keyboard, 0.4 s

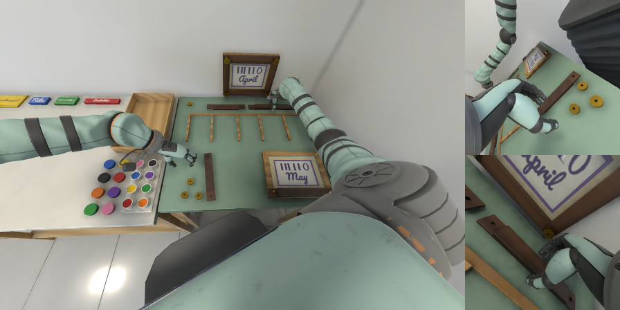R 235 554 645, 0 100 0, -4 0 100, 44, tips 13 11 104, 18 67 105, 4 68 105. L -145 469 242, 0 100 0, -99 0 -13, 42, tips 12 -12 105, 18 -67 105, 3 -66 105. Base. Head -27 53. Camera 573, 4 86 52, 100 -5 0

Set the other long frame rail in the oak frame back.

R> f3 w1 x7 thumb 0 6 0 index -1 -5 0 middle 1 -5 0
